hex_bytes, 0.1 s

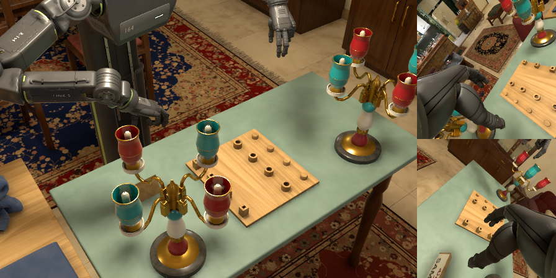R -173 839 988, 0 100 0, 91 0 42, 69, tips 12 -2 105, 20 79 106, 5 80 105, -8 33 56, -18 33 50. L 193 699 1182, 0 100 0, -26 0 97, 69, tips 13 2 104, 20 -80 105, 5 -80 105, -8 -34 55, -18 -32 50. Base. Camera 1090, 0 67 74, 100 1 0

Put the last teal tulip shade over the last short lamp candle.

done
